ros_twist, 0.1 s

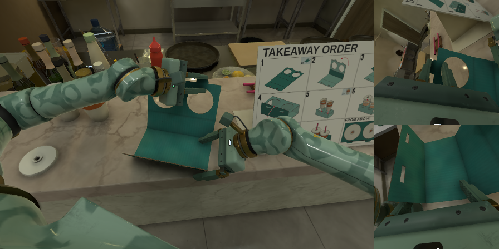R 360 99 17, -19 73 -65, 97 26 0, 110. L 503 160 156, 74 -57 -36, -50 -9 -86, 26. Base. Head 24 49. Camera 108 31 457, 60 27 -76, 40 -91 0

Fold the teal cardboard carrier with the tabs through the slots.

right_twist: {linear: {x: 0.000, y: 0.000, z: 0.000}, angular: {x: 0.00, y: 0.00, z: 0.00}}
right_gripper: {position: 0.110}
left_twist: {linear: {x: 0.000, y: 0.000, z: 0.000}, angular: {x: 0.00, y: 0.00, z: 0.00}}
left_gripper: {position: 0.023}
cmd_vel: {linear: {x: 0.000, y: 0.000}, angular: {z: 0.00}}
head: {pan: 0.00, tilt: 0.00}
